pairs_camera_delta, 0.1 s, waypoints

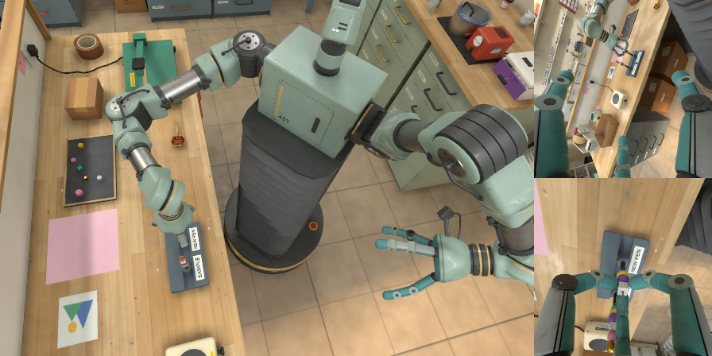R -248 146 927, -10 46 88, 99 12 6, 18, tips 0 -17 132, 15 9 132, -15 8 132. L 251 164 689, -91 6 41, 32 -53 79, 142, tips 0 82 147, 71 -41 147, -71 -41 147. Base. Camera 1037, 11 -46 -88

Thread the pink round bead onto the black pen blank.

R: position x=+1 y=-2 z=-5 grip=+1 thumb thumb_x=+0 thumb_y=-2 thumb_z=+1 index index_x=+0 index_y=+0 index_z=+0 middle middle_x=-1 middle_y=+1 middle_z=+0 | L: position x=+0 y=+1 z=+0 rotation rx=-0.1 ry=+0.0 rz=+0.0 | base forward=+0 left=+0 turn_left=+0.0
